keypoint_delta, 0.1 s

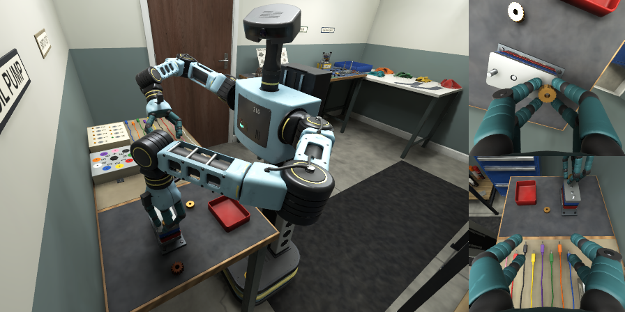R -224 371 682, 34 75 -56, -85 0 -52, 71, tips 19 -44 130, 19 43 131, -19 43 131, -19 -44 131. L -155 461 382, 1 100 0, 79 -1 -61, 13, tips 18 15 131, 19 -15 131, -19 -15 131, -19 15 131. Base. Camera 546, 3 54 84, 100 -5 0

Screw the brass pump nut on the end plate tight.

R500500500496500497504500502t500500500i500500500m500500500r500500500 L500500500492499506509499493t500494500i500505500m500506500r500495500 B500500500
